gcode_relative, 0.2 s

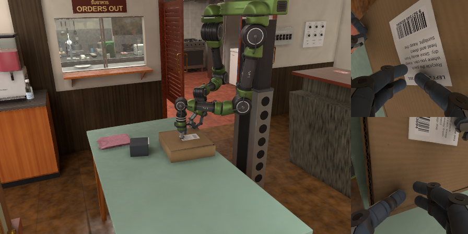R 266 -113 97, 50 1 -87, 87 4 50, 10, tips 0 -14 145, 12 13 146, -12 14 147. L 381 -17 99, -31 -52 -80, 42 68 -60, 10, tips 0 16 147, 12 -11 147, -12 -11 147. Base. Camera 1014 1478 805, -34 -88 -34, -93 37 -2

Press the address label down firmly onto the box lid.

T1 G91 G1 X0.0 Y0.0 Z0.0 A0.0 B0.0 C0.0 S19.4
T2 G91 G1 X-4.0 Y0.7 Z0.8 A0.0 B0.0 C0.0 S20.1
T2 M100 (thumb) 0.0 -1.1 -1.0
